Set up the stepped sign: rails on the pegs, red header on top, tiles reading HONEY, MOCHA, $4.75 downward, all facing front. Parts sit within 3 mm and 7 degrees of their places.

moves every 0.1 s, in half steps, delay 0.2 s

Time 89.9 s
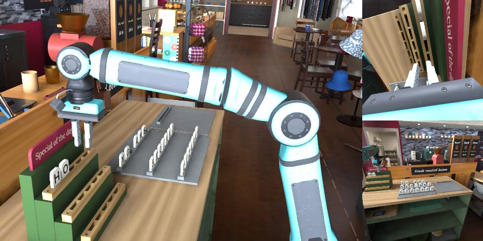C523 R438611466500600501402500518020

R565532635
R564534633
R564536633
R564538633
R564536633
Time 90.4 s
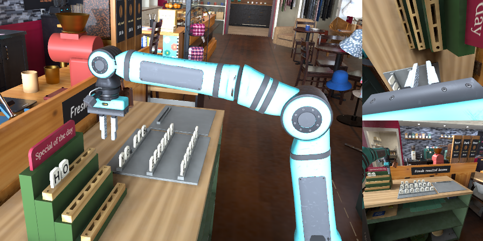C523 R450617492500600500402500517020

R564538631
R562538631500502500500
R562540631
R562538633
R563538633
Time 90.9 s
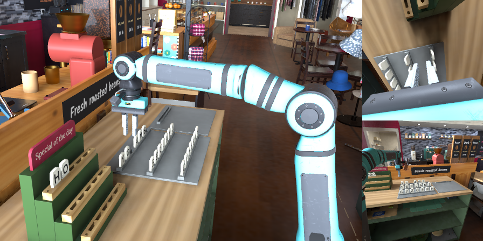C523 R462625518500600500402500518020

R563536633
R561536633
R561534633
R563534633
R563532633
